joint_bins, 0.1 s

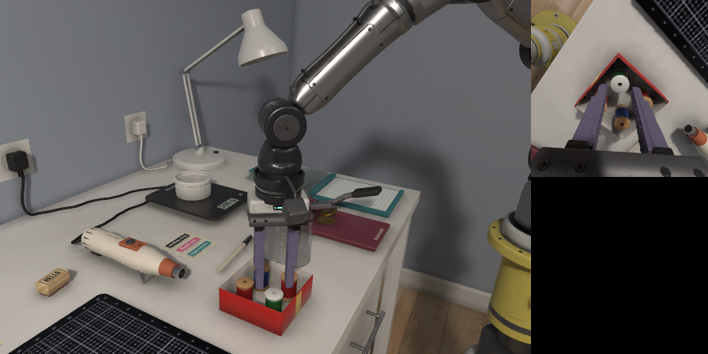R joints -40 24 31 80 0 45 93, 357 302 68, 0 0 -100, 80 60 0, 33. Camera 125 757 432, 45 -81 -37, -87 -49 3

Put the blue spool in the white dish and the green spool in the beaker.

128 130 129 128 128 126 128 105
